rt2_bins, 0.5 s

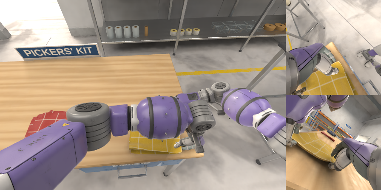R 441 -176 827, 1 50 -87, 2 87 50, 25, tips 15 27 124, 21 67 125, 4 67 125, -12 67 121. L 281 -173 827, 1 50 -87, 2 87 50, 25, tips 15 -27 125, 21 -67 125, 4 -66 125, -13 -67 122. Base. Head -5 52. Camera 124 -6 1382, 61 -5 -79, -9 -100 0

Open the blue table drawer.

0 128 108 140 123 128 128 189 128 128 128 128 128 128 128 128 128 128 128 128 128 108 140 122 129 128 188 128 128 128 128 128 128 128 128 128 128 128 128 128 128 128 128 128
